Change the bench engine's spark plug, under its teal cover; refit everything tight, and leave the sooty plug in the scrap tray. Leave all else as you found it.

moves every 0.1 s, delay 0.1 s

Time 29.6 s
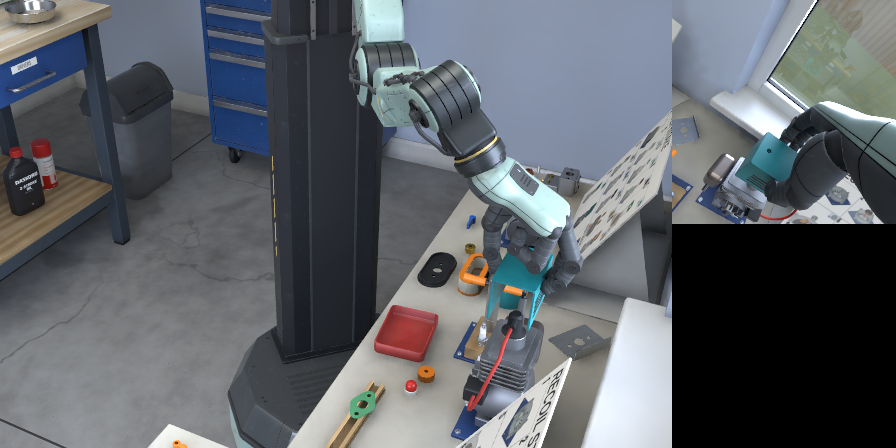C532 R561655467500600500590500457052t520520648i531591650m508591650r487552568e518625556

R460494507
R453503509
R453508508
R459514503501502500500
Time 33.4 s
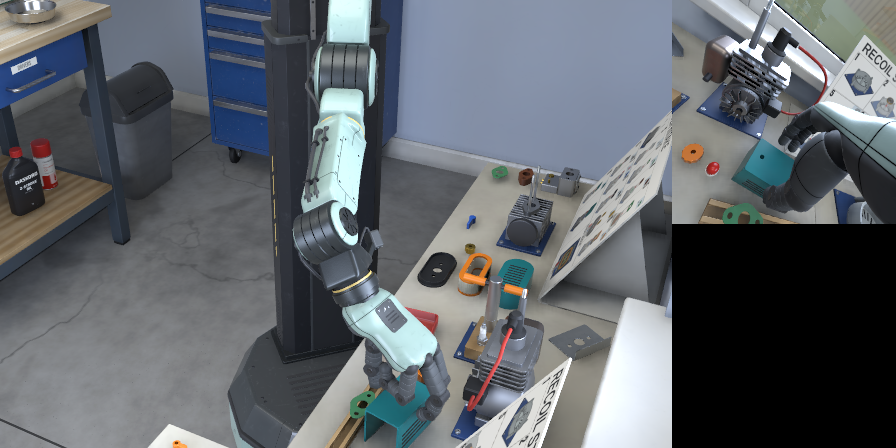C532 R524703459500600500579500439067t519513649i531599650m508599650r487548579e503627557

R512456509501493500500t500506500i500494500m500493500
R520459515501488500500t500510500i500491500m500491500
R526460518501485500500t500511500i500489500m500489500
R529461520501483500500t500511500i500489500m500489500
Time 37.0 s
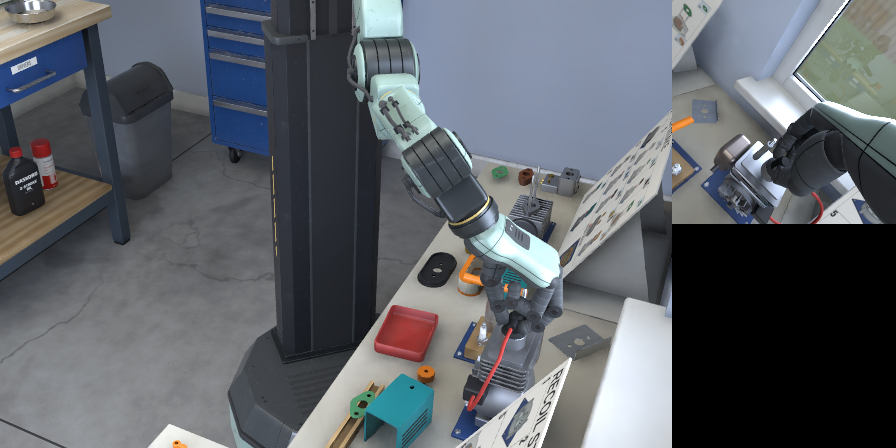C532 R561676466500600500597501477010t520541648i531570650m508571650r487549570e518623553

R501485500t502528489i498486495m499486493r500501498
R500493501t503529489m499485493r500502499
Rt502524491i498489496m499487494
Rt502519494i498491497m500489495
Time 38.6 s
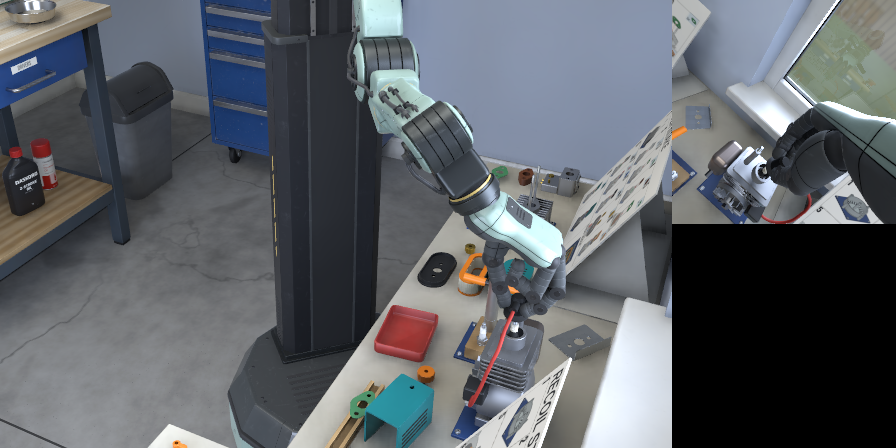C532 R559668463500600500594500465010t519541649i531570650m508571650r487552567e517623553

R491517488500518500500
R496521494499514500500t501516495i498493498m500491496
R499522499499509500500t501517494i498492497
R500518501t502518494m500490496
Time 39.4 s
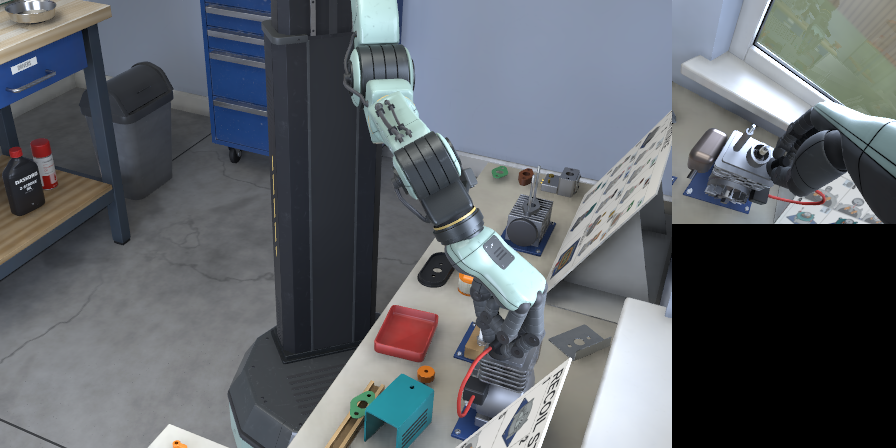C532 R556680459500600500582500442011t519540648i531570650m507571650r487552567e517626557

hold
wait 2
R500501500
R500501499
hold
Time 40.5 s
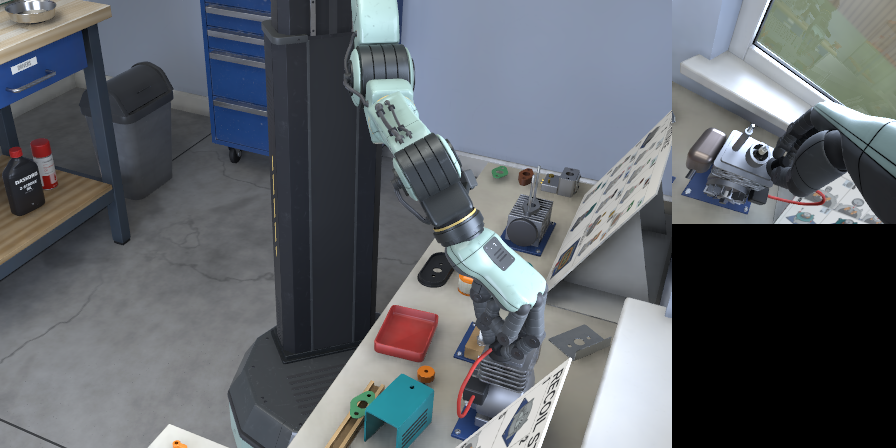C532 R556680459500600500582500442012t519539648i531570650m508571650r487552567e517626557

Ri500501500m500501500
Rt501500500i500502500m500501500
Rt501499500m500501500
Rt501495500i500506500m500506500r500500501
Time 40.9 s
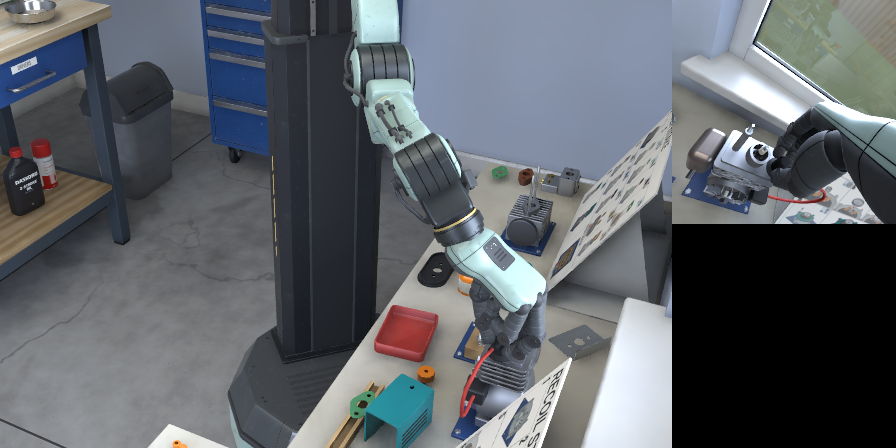C532 R556680459500600500582500442015t519538649i531572650m508573650r487552567e517626557

Rt500494500i500507500m500507500r500498505
Rt500496500r500497508
Rr500497508
Rr500499506
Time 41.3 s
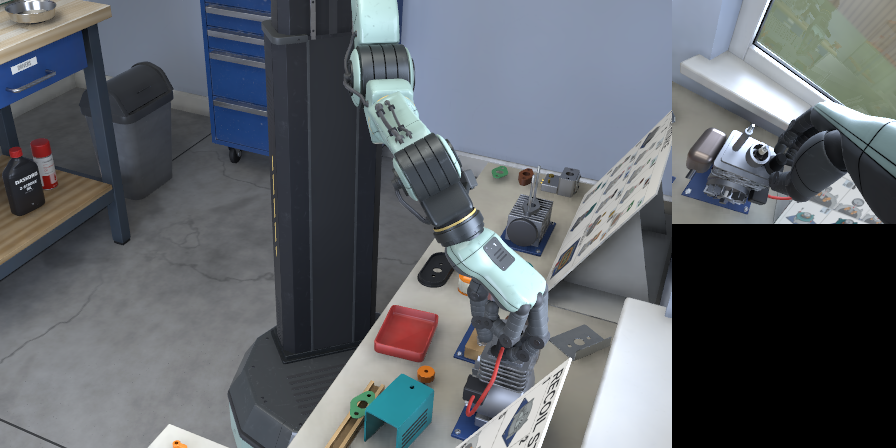C532 R556680459500600500582500442027t519533649i531579650m508579650r487549575e517626557

Rm500500499r500500504
R500495500
R500486500r500500502
R500475500
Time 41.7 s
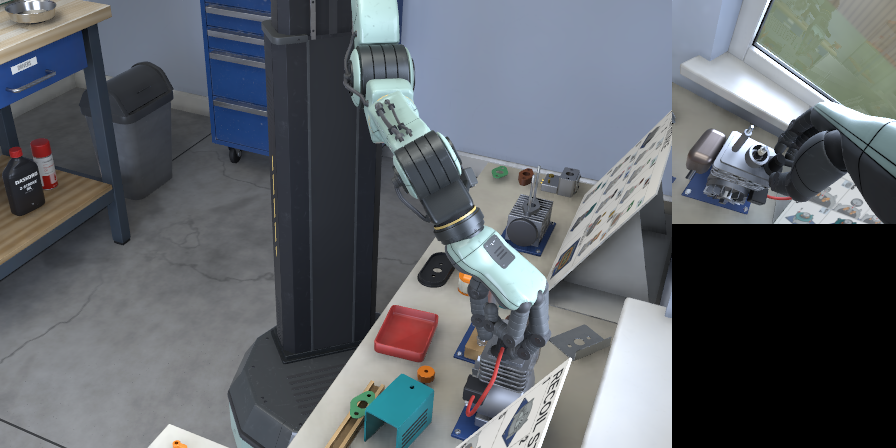C532 R556677459500600500582500442027t519533649i531579650m508579650r487549579e517626557

R500465501
R498466508500504500500
R494477520501510500500
R492488530501514500500
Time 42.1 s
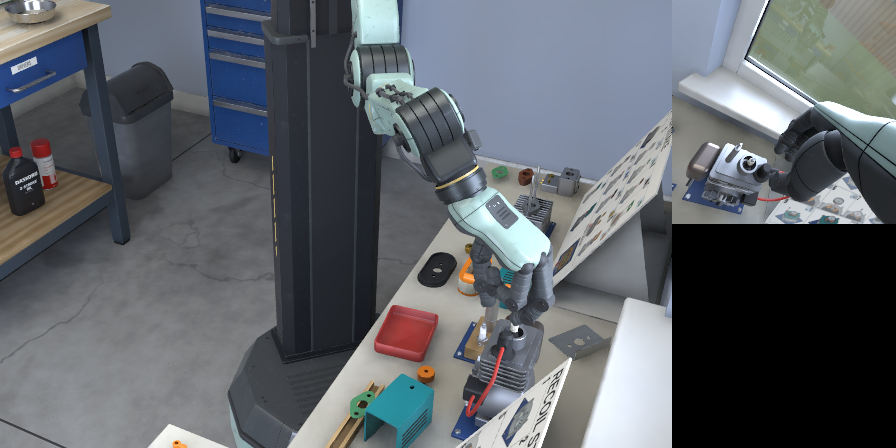C532 R555664463500600500577500436027t519533649i531579650m508579650r487549580e517629561

R491494535500517500500
R490500539501519500500t500499500i500501500m500501500
R494505539501523501500t500497500i500503500m500503500
R501509538501527501500
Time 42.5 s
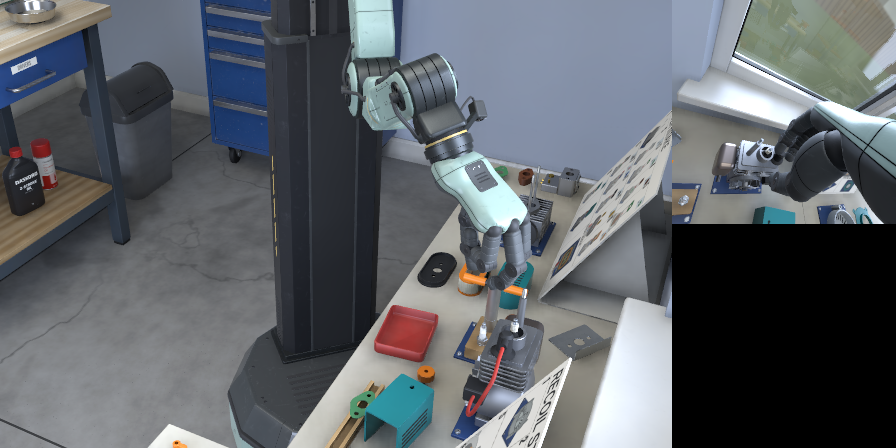C532 R551663479500600499555499416029t519532649i531580650m508580650r487549580e516641579

R508512535501529500500
R512514532501530500500
R514515530500530501500
R515515530500530501500
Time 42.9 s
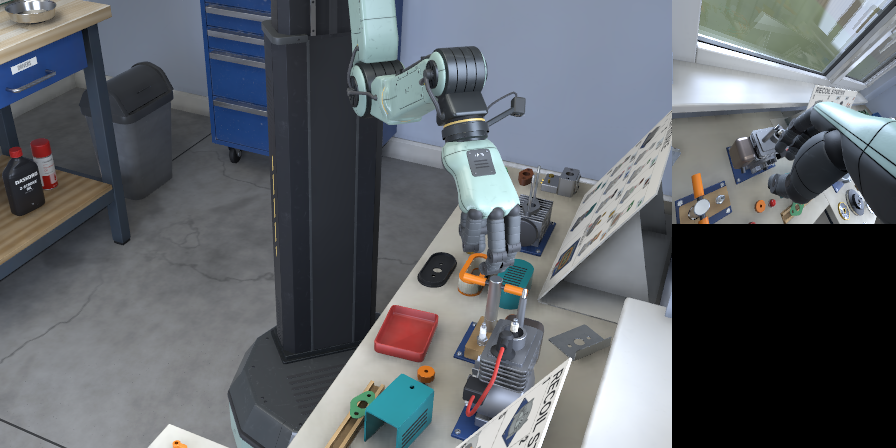C532 R556668494500600500512500401033t519530649i531582650m508582650r487549580e519647596

R514515530501530500500
R514515530501530500500
R513518527500527501500
R511526523500520501500
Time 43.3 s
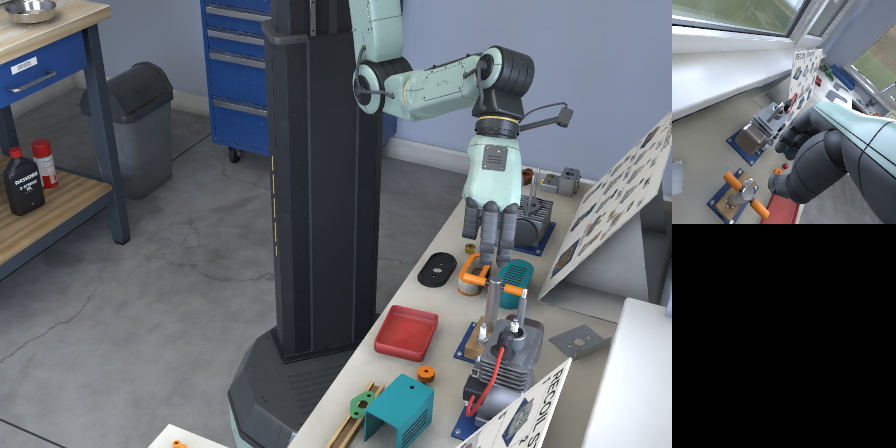C532 R562675507500600499467499405033t519530649i531582650m508582650r487549580e522649604

R508530517501512500500
R505527510501505500500
R502520504
R501510501
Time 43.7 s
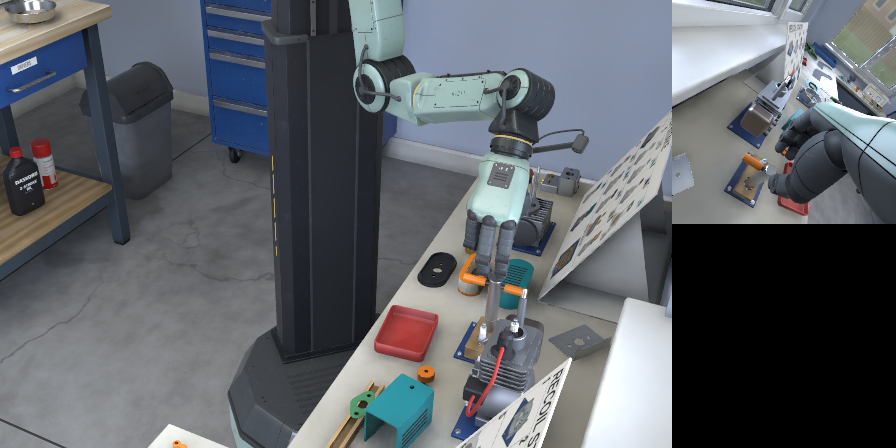C532 R564686512500600500457500410033t519530649i531582650m508582650r487549580e522649607

hold
hold
R500506500t500502500i500498500m500499500
R500513500t500501500i500499500m501500500
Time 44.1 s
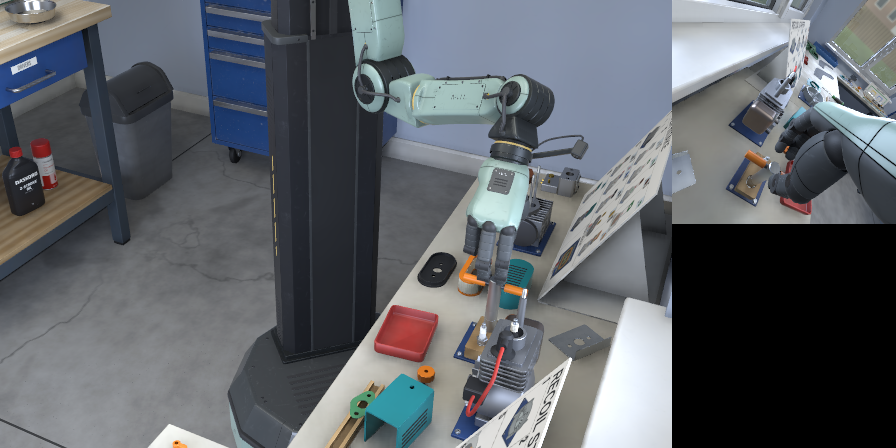C532 R564688512500600500457500410033t519530649i531582650m508582650r487549580e521649607

R500515501t501506499i499497500m500498500r500500499
R500512501t500502500i500499500m500499500r500499500
R500507500i500499500
Rt500507499i500496499m500496499r500500498
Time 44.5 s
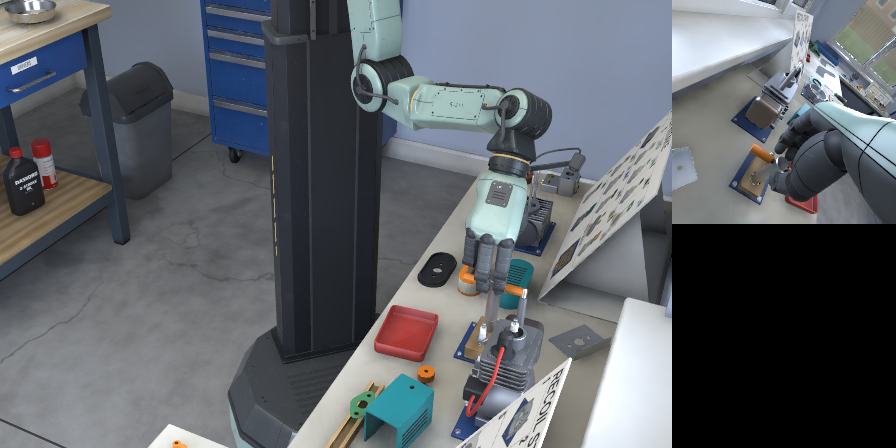C532 R564694512500600500457500410028t520533649i531580650m508581650r487548580e521650608

Rt500501500i500499500m500499500r500501500
Rt500502500i500499500
Rt500506499i499497500m500498500r500500499
Rt500501500i500498500m500498500r500500501
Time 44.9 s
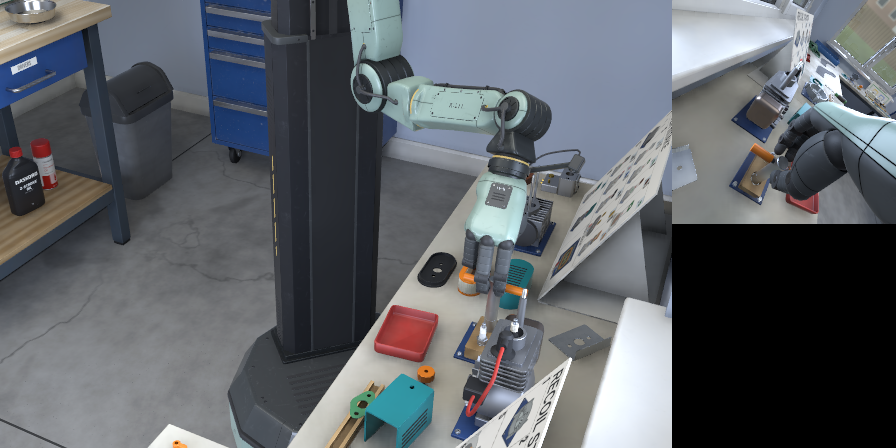C532 R564694512500600500457500410023t520536648i531578650m508579649r487549579e521650608

Rt500502500i500496500m500496500
Rt500501501i500496500m500496501r500500501
Ri500496500
Rt500503500i500495500m500495500
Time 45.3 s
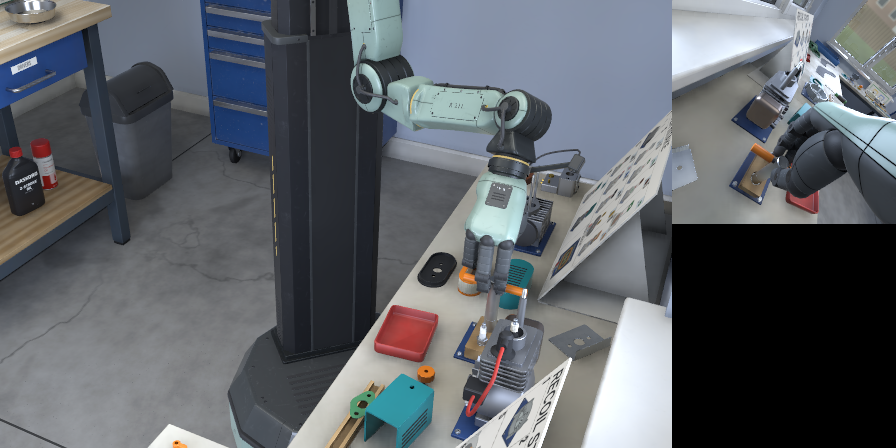C532 R564694512500600500457500410015t520539649i531573650m508574650r487549580e521650608

Rt500498500i500501500m500494500
Rt500503499i500499499m500498499
Rt501511497i499496499m500497498r500500497
Rt501514497i499495499r500500496
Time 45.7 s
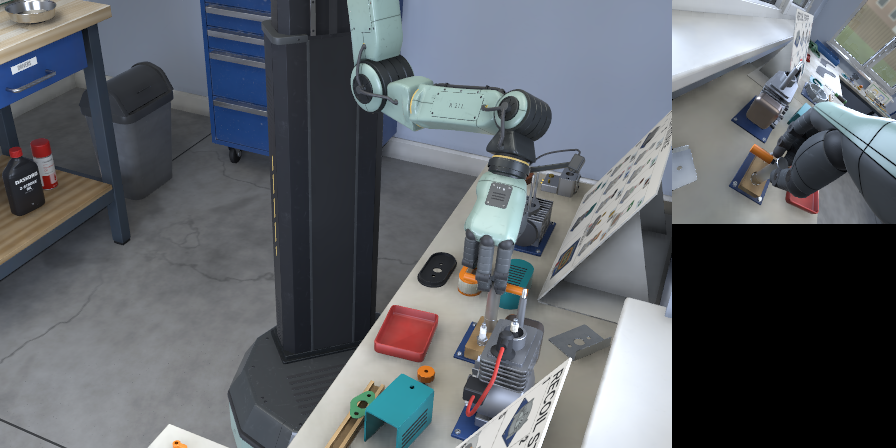C532 R564694512500600500457500410014t520539649i531572650m508572650r487549579e521650608

Rt501510497
Rt501511497i499494498m500495498r500500497
Rt501512496m500493497r500500497
Rr500500497
R500499500i499494498m499494497r500500497
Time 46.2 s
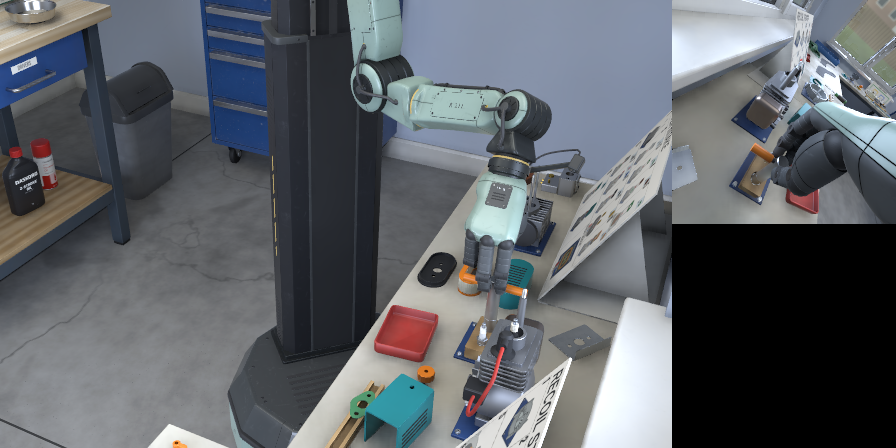C532 R564694512500600500457500410012t520541648i531572650m508573650r487549574e521650608

R500491500r500501497
R499482500
R499476500t501514496i499493498m500494498r500501497
R500471500t501513496r500501497
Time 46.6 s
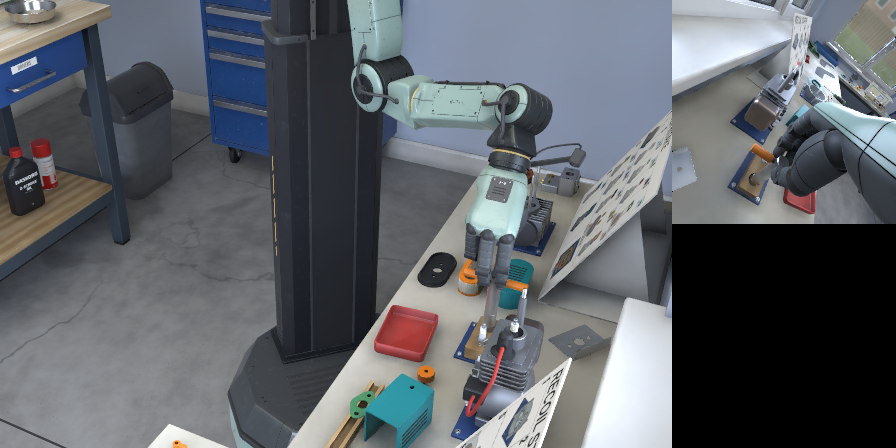C532 R564688512500600500457500410012t520541648i531572650m508572649r487550571e521649608

R500462498t501515495i498492497
R498456495t501516495i498491497m500492497r500502499
R494456487t502517494m500492496
R490460477
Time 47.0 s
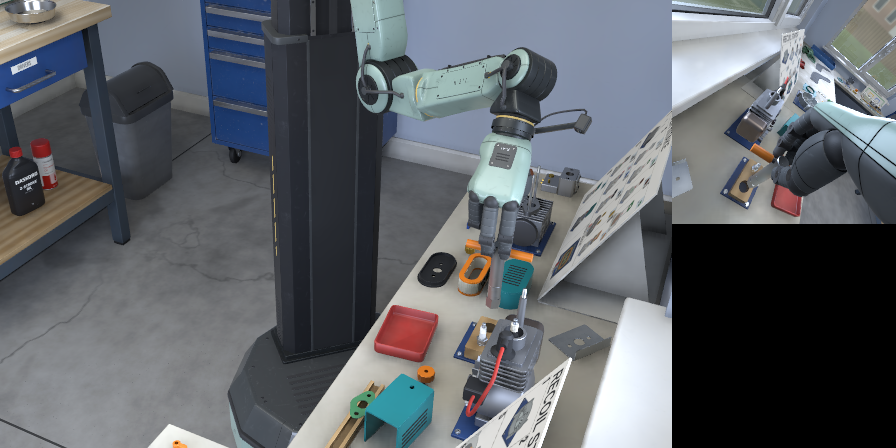C532 R563671510500600499457500410011t519542648i531572650m508572650r487551568e525648602

R486463469i498491497
R485466465
R486469462
R489471460500501500500
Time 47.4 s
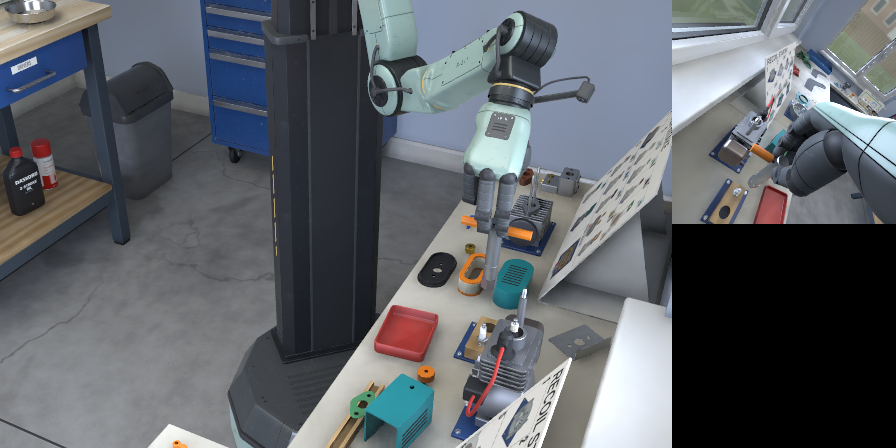C532 R557655496500600500457500410011t520542648i530572650m508572649r487552568e530642587

R492474457500502500500
R496479455
R504485458499501501500
R512491463499501500500
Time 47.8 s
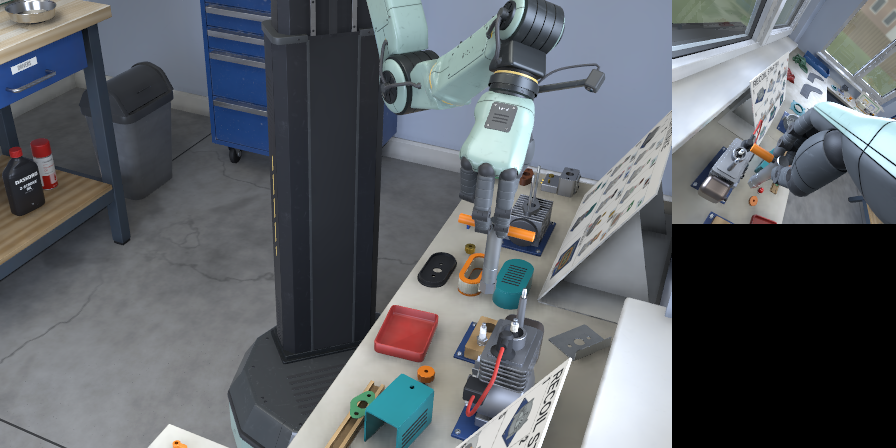C532 R555645477500600501455501411011t520542648i530572650m508572649r487552568e534632570

R517496473
R518500484
R512502494
hold
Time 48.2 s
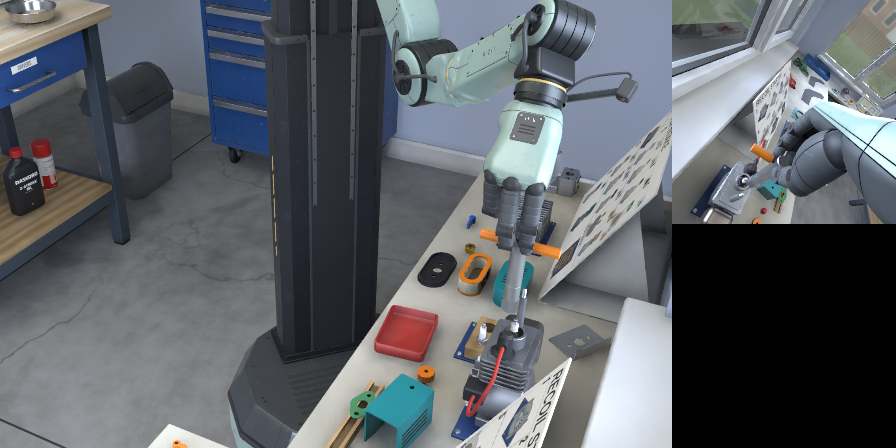C532 R561644466500600501455501411011t520542648i530572650m508572649r487552568e538626563

R500500501499500500500
hold
R500501500
R501507500498501500500
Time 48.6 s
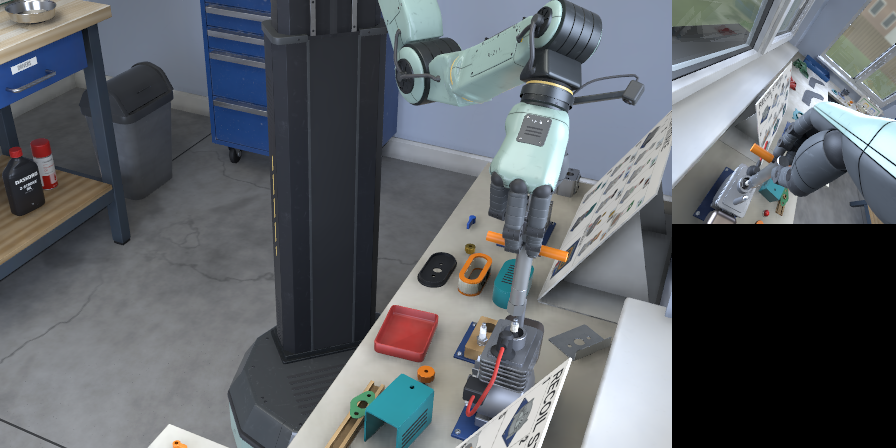C532 R562644466500600500455500411011t520542648i530572650m508572649r487552568e538626564

R500512501497503500500t501516495i499490496m499492497
R500513502497503500500
R500512502497502500500
R500509501
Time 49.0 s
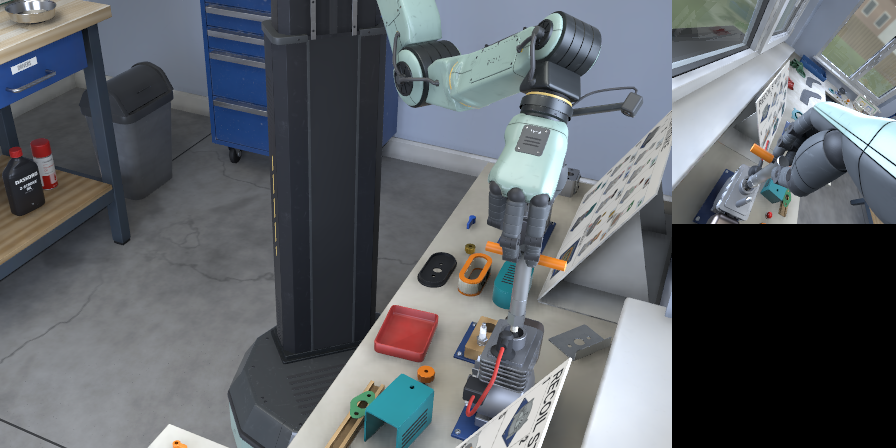C532 R562649466500600497452497412011t519542648i531571649m508572650r487552568e537629567

R500504500500501500500
R500502500
R500503500
R500503501
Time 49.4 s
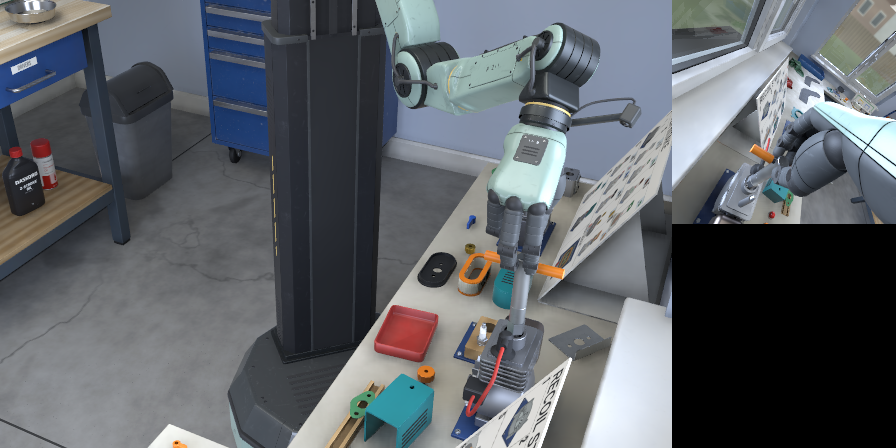C532 R562651466500600496451496413011t519541648i531571649m507572650r487552568e537630568

R500504501
R500507500
R500511500
R500508500
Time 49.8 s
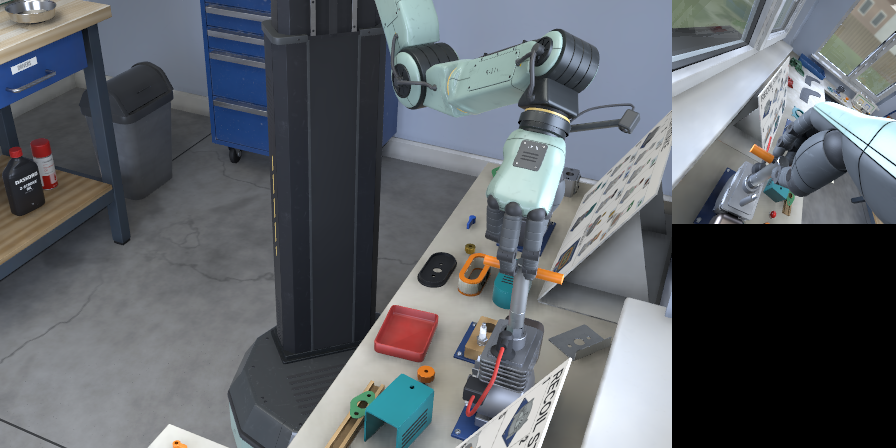C532 R562654466500600496451496413011t519542648i531571649m507572649r487552568e537630569

hold
Rt503517495i498491497
hold
R500505501
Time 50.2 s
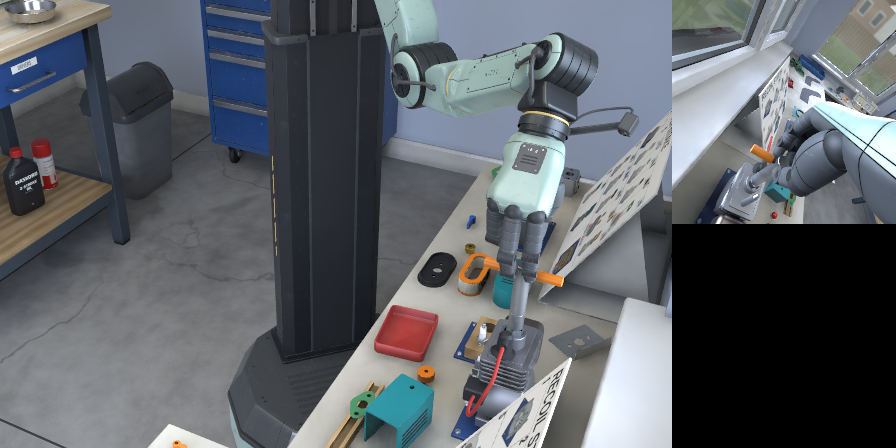C532 R562655466500600495451496413011t519542648i531571649m507572649r487552568e537630569

R499499501
R499493501
R500485500
R500480500
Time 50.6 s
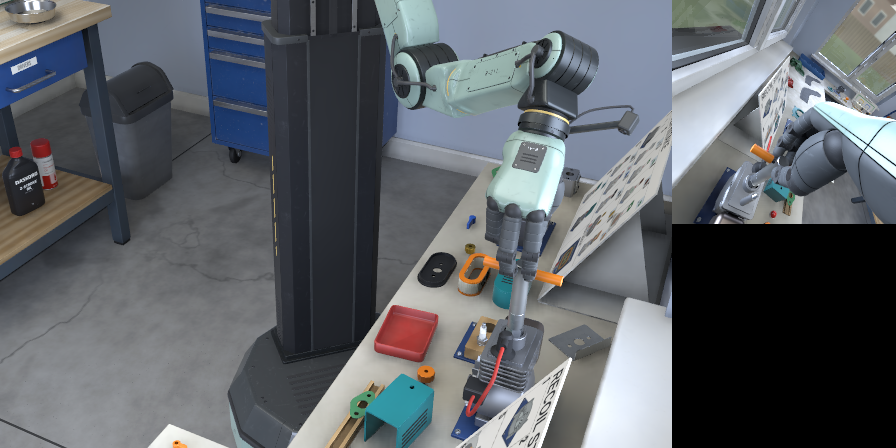C532 R562653467500600496451496413011t519542648i531571649m507572650r487552568e537630568

R500479500
R500481500
R500489500
R500497500
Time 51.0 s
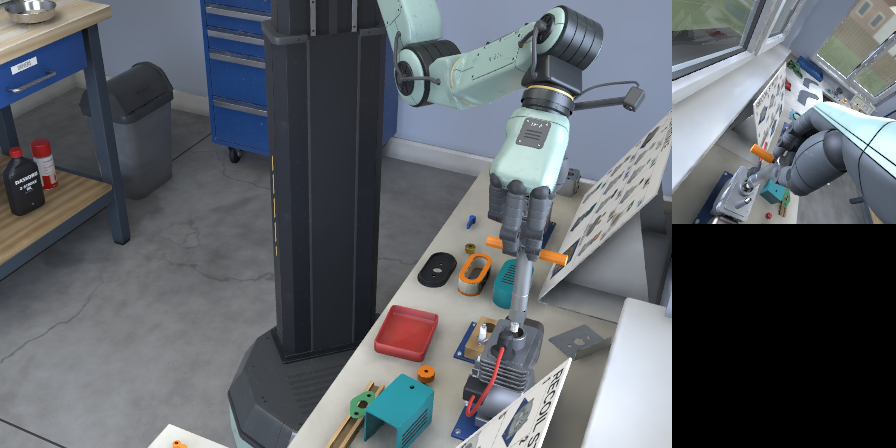C532 R562644467500600495451496413011t519542648i531571649m507572650r487552568e538628566

hold
hold
R500506500500501501500
R500512500501503501500
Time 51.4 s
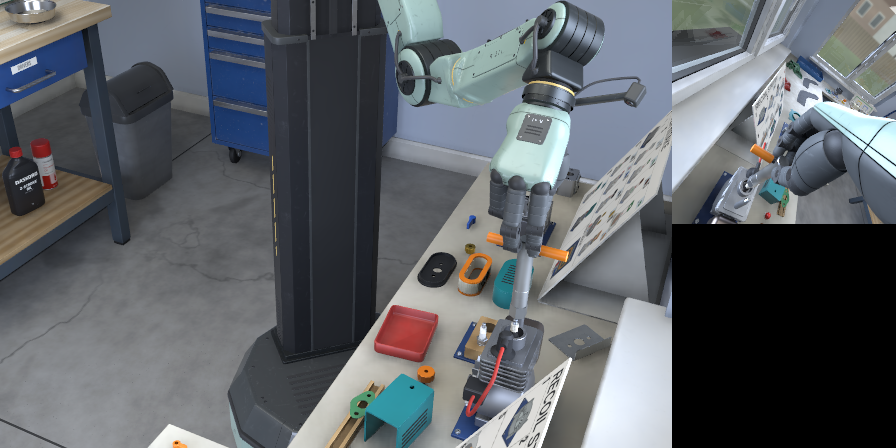C532 R562645467499600496450496413011t519542648i531571649m507572650r487552568e538628566

R501514500501503501500
R501512500500502501500
R500508501500502500500
R500503501
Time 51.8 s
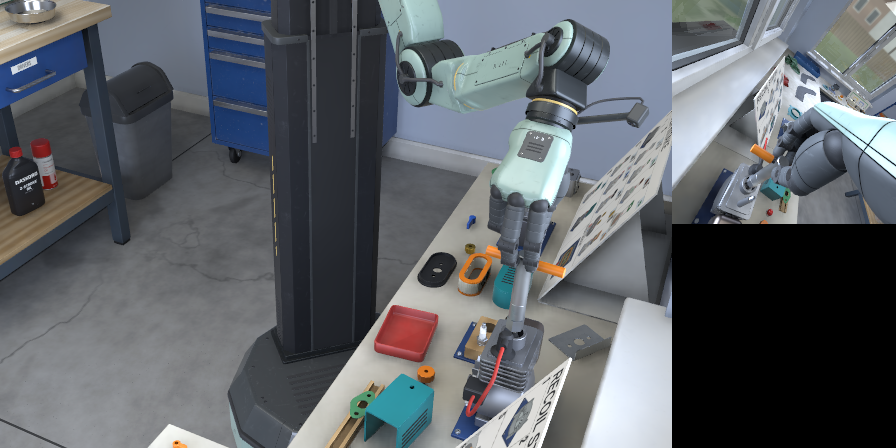C532 R562651467498600497447496415011t519542648i531571649m507572650r487552568e539628567

R500502500500500500500
R500503500
R500504500
R500504500
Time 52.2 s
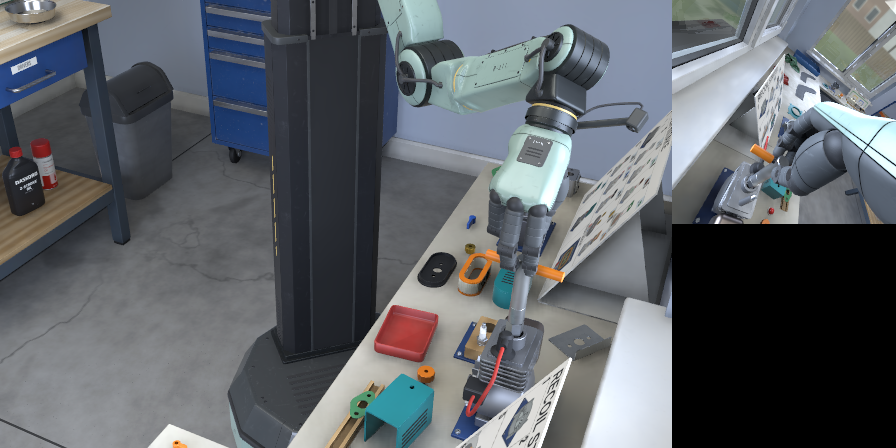C532 R562652467498600497447496415011t519542648i531571649m507572650r487552568e538629567

R500507500
R499510500
R499508500
R500503500
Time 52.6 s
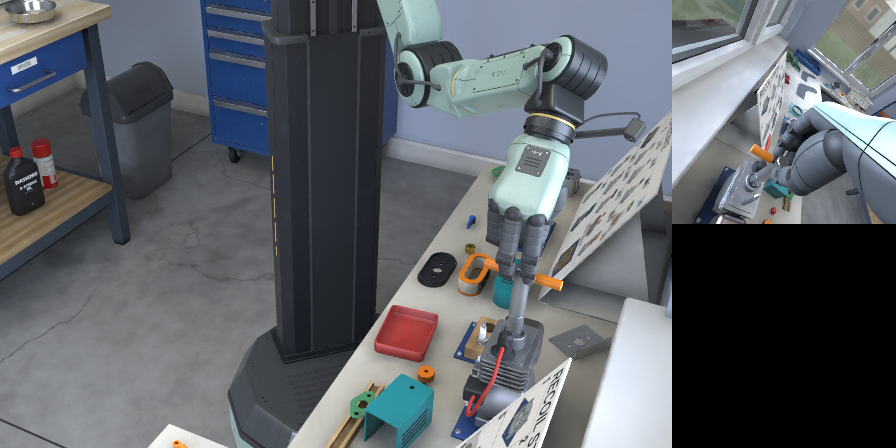C532 R562656466498600497447496415011t519542648i531571649m507572650r487552568e538629568

hold
hold
R500503500t504525490i497485494m500489495
R500505500t503521493i497488496m500490496
Rt501507498i499496499m500497499
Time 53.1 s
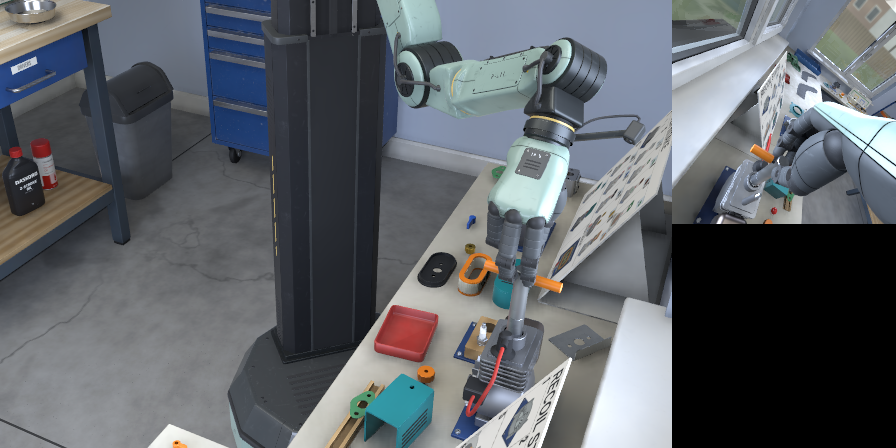C532 R562657467498600497447496415010t519542648i531571649m508572650r487552568e538630568

Rt500499500i500501500m499500500
R500499501t500499500m500501500
Rt500499500i500501500m500501500
R500498500t500499500i500501500m500501500
